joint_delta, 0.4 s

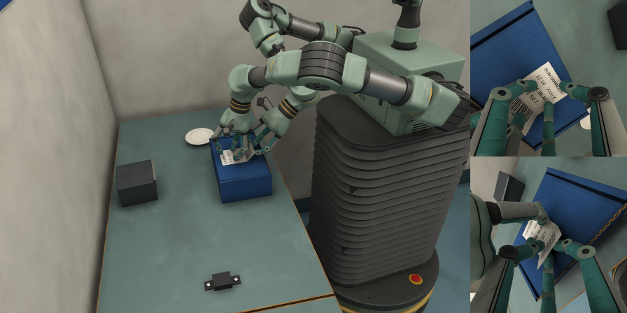R joints 118 8 -123 133 -154 97 109, 472 -51 104, 70 -7 -71, -70 7 -71, 16, tips 0 -16 146, 14 8 147, -14 8 147. L joints 118 -2 -124 87 -90 66 55, 540 -58 102, 26 -3 -97, 96 -10 26, 41, tips 0 28 147, 25 -15 147, -24 -14 147. Torso joints 216. Base. Camera 746 880 796, -18 -78 -60, -96 28 -7

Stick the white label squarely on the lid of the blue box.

R505501525518532506500501t500499500i500500500m500500500 L496499496504495494509508t500500500i503497502m494496501 B500500500
